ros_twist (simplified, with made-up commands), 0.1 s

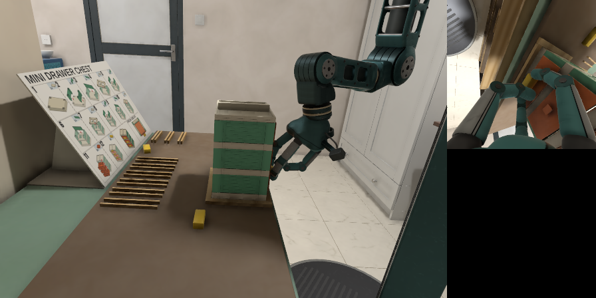R 201 257 64, 37 27 -89, 74 49 46, 37, tips 0 17 126, 24 14 154, -31 18 155. Base. Camera -42 783 345, 57 -73 -38, -77 -63 5

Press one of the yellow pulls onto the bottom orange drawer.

twist: {linear: {x: 0.000, y: 0.000, z: -0.005}, angular: {x: 0.00, y: 0.00, z: 0.00}}
gripper: {position: 0.022}
thumb: {thumb_x: 0.000, thumb_y: 0.000, thumb_z: 0.000}
index: {index_x: 0.000, index_y: 0.000, index_z: 0.000}
middle: {middle_x: 0.000, middle_y: 0.000, middle_z: 0.000}
cmd_vel: {linear: {x: 0.000, y: 0.000}, angular: {z: 0.00}}
